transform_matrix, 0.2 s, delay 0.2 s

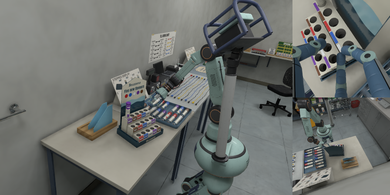R 443 27 187, 41 60 -69, 32 -80 -50, 22, tips 0 -39 147, 8 4 147, -7 4 147. Base. Camera -112 1261 853, 40 -82 -41, -87 -48 11
matrix: 0.852 0.321 0.414 0.443 0.013 -0.803 0.596 0.027 0.523 -0.503 -0.688 0.187; gripper: 0.022; thumb: 0.000 -0.039 0.147; index: 0.008 0.004 0.147; middle: -0.007 0.004 0.147
base: 0.000 0.000 0.000

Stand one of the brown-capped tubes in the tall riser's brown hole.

matrix: 0.953 -0.113 0.281 0.455 -0.239 -0.851 0.467 -0.035 0.187 -0.512 -0.838 0.165; gripper: 0.021; thumb: 0.000 -0.040 0.147; index: 0.007 0.003 0.147; middle: -0.006 0.003 0.146
